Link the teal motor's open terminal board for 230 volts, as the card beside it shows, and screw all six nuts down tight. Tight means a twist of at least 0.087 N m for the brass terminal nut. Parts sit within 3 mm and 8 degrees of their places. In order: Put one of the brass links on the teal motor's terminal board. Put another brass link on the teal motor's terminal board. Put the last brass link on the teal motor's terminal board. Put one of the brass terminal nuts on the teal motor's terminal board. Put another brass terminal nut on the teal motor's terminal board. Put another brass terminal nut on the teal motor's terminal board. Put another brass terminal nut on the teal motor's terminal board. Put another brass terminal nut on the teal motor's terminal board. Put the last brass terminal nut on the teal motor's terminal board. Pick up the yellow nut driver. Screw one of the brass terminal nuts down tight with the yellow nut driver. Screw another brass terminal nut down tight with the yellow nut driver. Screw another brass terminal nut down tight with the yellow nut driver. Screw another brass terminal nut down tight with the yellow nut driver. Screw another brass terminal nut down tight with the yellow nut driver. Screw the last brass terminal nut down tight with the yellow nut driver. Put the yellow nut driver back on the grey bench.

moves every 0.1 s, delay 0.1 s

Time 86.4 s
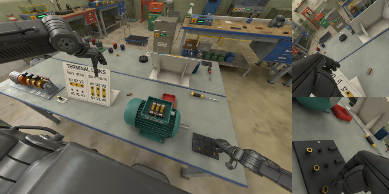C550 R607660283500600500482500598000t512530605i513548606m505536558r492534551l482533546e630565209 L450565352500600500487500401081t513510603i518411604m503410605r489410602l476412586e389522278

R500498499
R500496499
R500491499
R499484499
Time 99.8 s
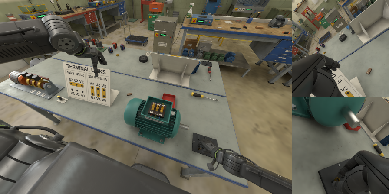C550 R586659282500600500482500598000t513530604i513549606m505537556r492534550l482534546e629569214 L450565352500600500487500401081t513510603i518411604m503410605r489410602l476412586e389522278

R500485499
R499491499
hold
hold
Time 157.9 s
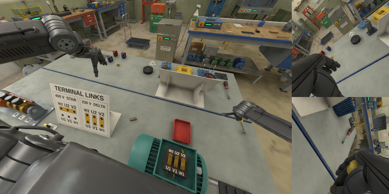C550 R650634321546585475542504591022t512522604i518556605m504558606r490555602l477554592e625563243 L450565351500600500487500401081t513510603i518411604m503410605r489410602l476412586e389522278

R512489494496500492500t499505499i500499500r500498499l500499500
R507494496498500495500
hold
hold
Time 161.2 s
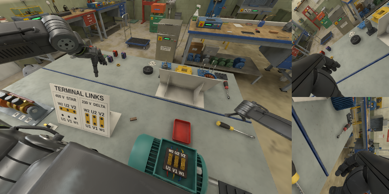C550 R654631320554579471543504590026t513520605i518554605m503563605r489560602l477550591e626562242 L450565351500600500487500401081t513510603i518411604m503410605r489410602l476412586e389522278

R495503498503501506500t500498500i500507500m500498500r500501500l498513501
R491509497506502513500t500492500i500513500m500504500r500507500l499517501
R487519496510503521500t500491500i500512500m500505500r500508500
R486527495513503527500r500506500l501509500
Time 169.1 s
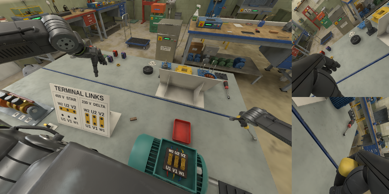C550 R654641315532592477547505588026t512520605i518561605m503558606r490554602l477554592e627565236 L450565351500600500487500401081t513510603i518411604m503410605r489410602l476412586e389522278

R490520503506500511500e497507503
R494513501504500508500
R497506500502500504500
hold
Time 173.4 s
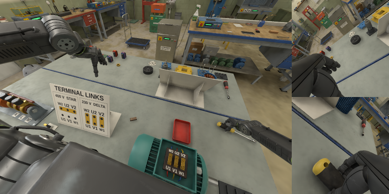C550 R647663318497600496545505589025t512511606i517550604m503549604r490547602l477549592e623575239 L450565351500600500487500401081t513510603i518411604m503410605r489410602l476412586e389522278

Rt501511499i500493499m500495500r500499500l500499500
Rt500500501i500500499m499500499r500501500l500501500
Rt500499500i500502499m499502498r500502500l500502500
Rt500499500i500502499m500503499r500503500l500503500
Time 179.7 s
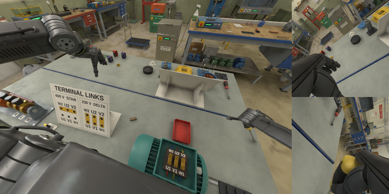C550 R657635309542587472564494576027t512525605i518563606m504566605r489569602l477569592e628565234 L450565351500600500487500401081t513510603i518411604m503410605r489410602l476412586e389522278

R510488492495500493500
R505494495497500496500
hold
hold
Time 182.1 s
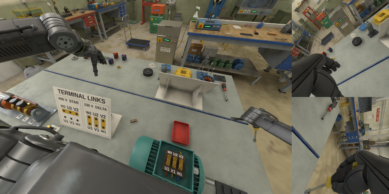C550 R661629306550580466563493577022t512529604i518562605m503566605r490559602l477560592e629563233 L450564351500600500487500401081t513510603i518411604m503410605r489410602l476412586e389521278

R500472499e499473502 L500472499e501472501
R500473499e499474502 L500473499e501473501
R500473499e499475502 L499474499e501474501
R499473499e499475502 L499474498e501474501
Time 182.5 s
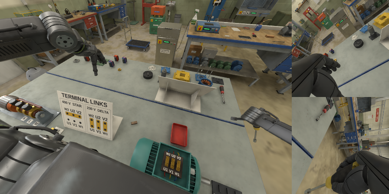C550 R661628306550580466563493577022t512529604i518562605m503566605r490559602l477560592e629563233 L450563351500600500487500401081t513510603i518411604m503410605r489410602l476412586e389521278

R499473499e499475502 L499474498e501473501
R499476499e499475503 L499476498e500474501
R499482498e498479504 L499482499e500478502
L499490499
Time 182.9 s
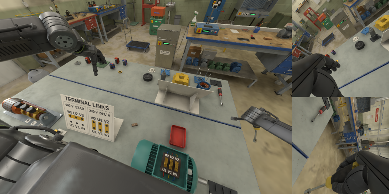C550 R661628306550580466563493577022t512529604i518562605m503566605r490559602l477560592e629563233 L450564351500600500487500401081t513510603i518411604m503410605r489410602l476412586e389521278

R500495499
hold
hold
hold
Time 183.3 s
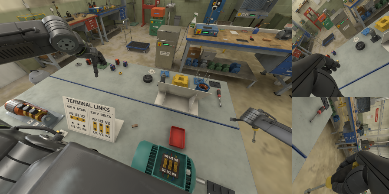C550 R661630306550580466563493577022t512529604i518562605m503566605r490559602l477560592e628563234 L450565352500600500487500401081t513510603i518411604m503410605r489410602l476412586e389522278

R500496498
R501485497501500501500
R503470495502500503500
R504450494503500504500
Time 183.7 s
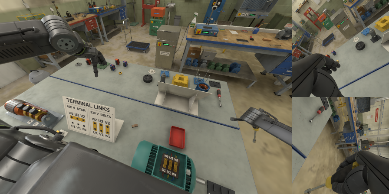C550 R661629306550580466563493577022t512529604i518562605m503566605r490559602l477560592e629563233 L450565351500600500487500401081t513510603i518411604m503410605r489410602l476412586e389522278

R504436494504500505500
R500427494504500505500
R494426495504500505500
R483433497503499505500e503474489 Le501499501
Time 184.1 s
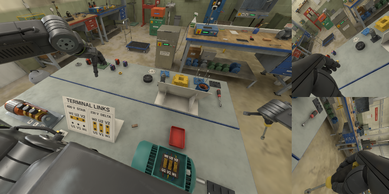C550 R662610305546584470564493577022t512529604i518562605m503566605r490559602l477560592e631556225 L450565351500600500487500401081t513510603i518411604m503410605r489410602l476412586e389522278

R474442499503499504500e501462496 Le501499501
R462454501503499504500e498449502
R451463501503500505500e494442507
R443472501503500505500e490443513
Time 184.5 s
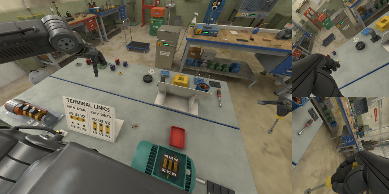C550 R656591304542587474563493577022t512529604i518562605m503566605r490559602l477560592e632544222 L450565352500600500487500401081t513510603i518411604m503410605r489410602l476412586e389522278

R440479500503501505500e487447515
R438486500503501505500e485453519
R438490501503501505500t503526488e483458522
R437493502503500506500e481462525
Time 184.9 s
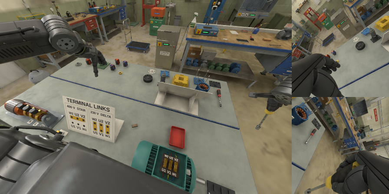C550 R635582306537590479563492577022t512529604i518562605m503566605r490559602l477560592e628526226 L450565352500600500487500401081t513510603i518411604m503410605r489410602l476412586e389522278

R437495502503500506500e479466527
R436497502503500506500e477469529
R435498502503500506500e473468531
R435499502503499506500e464463533
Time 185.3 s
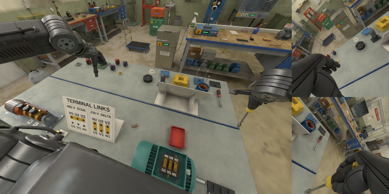C550 R613580307531593483563493577022t512529604i518562605m503566605r490559602l477560592e622515234 L450565352500600500487500401081t513510603i518411604m503410605r489410602l476412586e389522278

R436499502504499505500e459462533
R437500502504500505500e454463533
R437501501504500505500e454471532
R437502501503500506500e451474530
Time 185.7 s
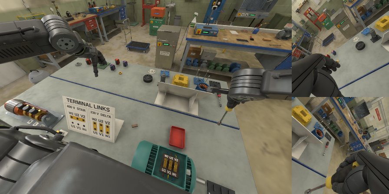C550 R591580308526596487563493577022t512529604i518562605m503566605r490559602l477560592e609502245 L450565351500600500487500401081t513510603i518411604m503410605r489410602l476412586e389522278

R437502502503500506500e454481529
R437502502504500506500e454485528
R437502502504499506500e450486525
R438503501504499506500e450489523
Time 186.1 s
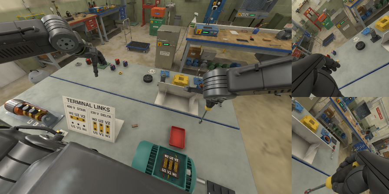C550 R573581310521597490563494577022t512529604i518562605m503566605r490559602l477560592e594495256 L450565351500600500487500401081t513510603i518411604m503410605r489410602l476412586e390522278

R439503501504499506500e454495521
R447503500504500506500e465500518
R461502499504500506500
R477501498
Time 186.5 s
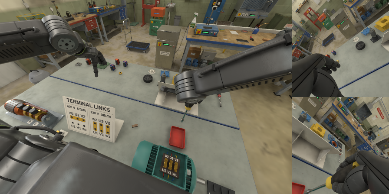C550 R549582311514599496563494577022t511529604i518562605m503566605r490559602l477560592e578492263 L450565351500600500487500401081t513510603i518411604m503410605r489410602l476412586e390522278

R490500497
Rt505526489m500489497
R500499498500499501500
hold
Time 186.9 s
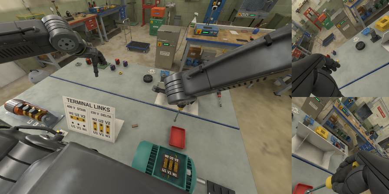C550 R543583311511599498563494577022t512529604i518562605m503566605r490559602l477560592e575492264 L450565351500600500487500401081t513510603i518411604m503410605r489410602l476412586e390522278

hold
hold
hold
hold
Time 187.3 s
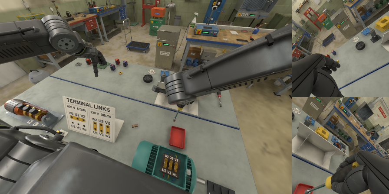C550 R543583311510599498563495578022t513529605i518562605m503565605r490559602l477560592e575492264 L450565351500600500487500401081t513510603i518411604m503410605r489410602l476412586e390522278

R502499497
Rt502526488m501490497
R502499498
hold
hold
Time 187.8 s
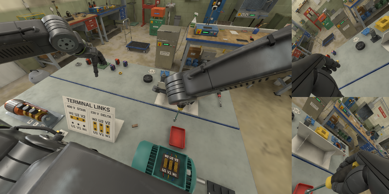C550 R543583311510599498563495578022t512529604i518562605m503565605r490559602l477560592e576492264 L450565351500600500487500401081t513510603i518411604m503410605r489410602l476412586e390522278

hold
B499500500
B492498500
B480495500
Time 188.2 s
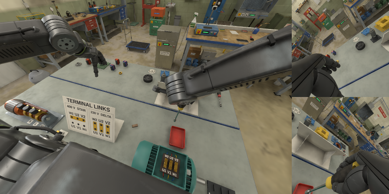C550 R543583311510599498563495578022t512529604i518562605m503565605r490559602l477560592e576492264 L450565351500600500487500401081t513510603i518411604m503410605r489410602l476412586e390522278

B467492499
B455490499
B446488499
R500498494 B440486499
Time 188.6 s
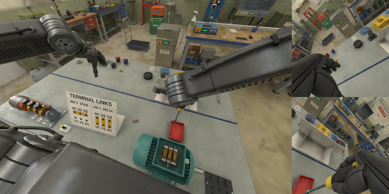C550 R543583309510599498563495578022t512529604i518562605m503565605r490559602l477560592e575492261 L450565350500600499487499401081t513510603i518411604m503410605r489410602l476412586e389522275

B437485499
B438485499
B444487499
B452489499
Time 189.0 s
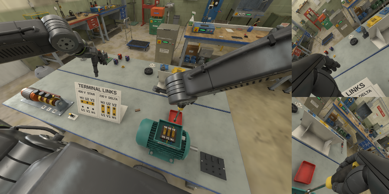C549 R543583311510599498563495578022t512529604i518562605m503565605r490559602l477560592e576492268 L450565352500600500487500401081t513510603i518411604m503410605r489410602l476412586e390522282

B461491500
B473494500
B487497500
hold
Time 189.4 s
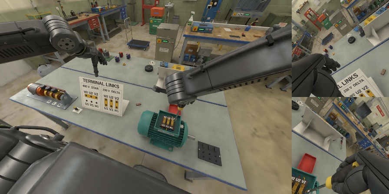C549 R543583312510599499563495578022t512529604i518562605m503565605r490559602l477560592e576493267 L450565352500600500487500401081t513510603i518411604m503410605r489410602l476412586e390522281

hold
hold
hold
Rt504525489
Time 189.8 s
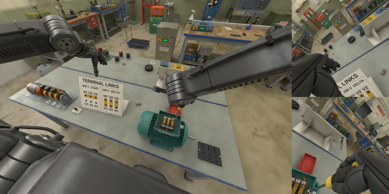C550 R543583311510599498563495578022t512529604i518562605m503565605r490559602l477560592e575492263 L450566352500600499487499401081t513510603i518411604m503410605r489410602l476412586e390522277

hold
hold
hold
hold
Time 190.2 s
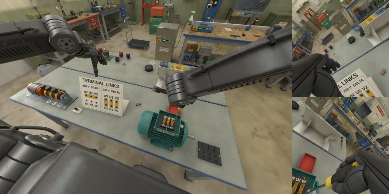C550 R543583311510599498563495578022t512529604i518562605m503565605r490559602l477560592e576492265 L450565351500600500487500401081t513510603i518411604m503410605r489410602l476412586e390522279

R503503498500476501500e530508495
R505506494501452501500
R506508491501433501500
R507509491500427501500e583537470
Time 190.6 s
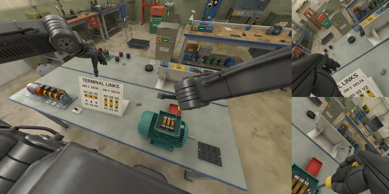C550 R544584310510600500544496590022t512529605i518562605m503565605r490559602l477560592e584494262 L450565351500600500487500401081t513510603i518411604m503410605r489410602l476412586e391522277

R507509493500426501500e586555468
R508510497500428501500e567546468
R507508500501439501500
R505505501502452502500e507498486
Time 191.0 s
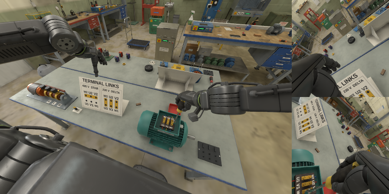C550 R545588309506600506452498588022t512529605i518562605m503565605r490559602l477560592e609508253 L450565352500600500487500401081t513510603i518411604m503410605r489410602l476412586e389522278

R502502502502462502500e506504495
R501502503502467501500e520533500
R503504503501461501500e534571504
R507507503500451500500e531587510
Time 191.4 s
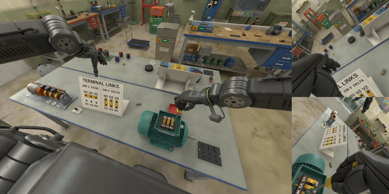C550 R547589310502600509421496561022t512529605i518562605m503565605r490559602l477560592e614511249 L450565351500600500487500401081t513510603i518411604m503410605r489410602l476412586e390522278

R509508503499440501500
R507509504500433502500
R502507504500437503500
R499504503500458502500e483519528
